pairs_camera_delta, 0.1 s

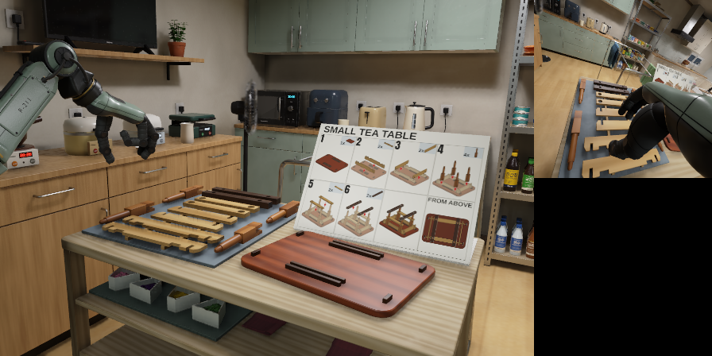R -332 -59 1037, -3 89 45, 85 -21 48, 57, tips 20 17 149, 30 92 150, 8 94 150, -13 48 80. Base. Camera 381, 2 -98 -22

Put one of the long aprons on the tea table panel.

position x=+21 y=+43 z=-15 rotation rx=-3.3 ry=-6.6 rz=-2.7 grip=-4 thumb thumb_x=+0 thumb_y=+2 thumb_z=+0 index index_x=+0 index_y=-2 index_z=+0 middle middle_x=+0 middle_y=-4 middle_z=+0 ring ring_x=+0 ring_y=+1 ring_z=+0
